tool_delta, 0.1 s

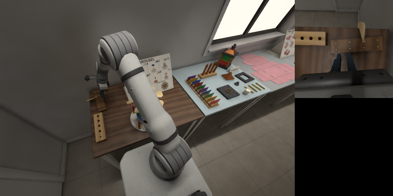R -334 610 527, -29 94 -16, -47 1 88, 15. Base. Camera 728, 0 78 63, 100 0 0

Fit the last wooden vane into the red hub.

R519544538499500500500 B500500500
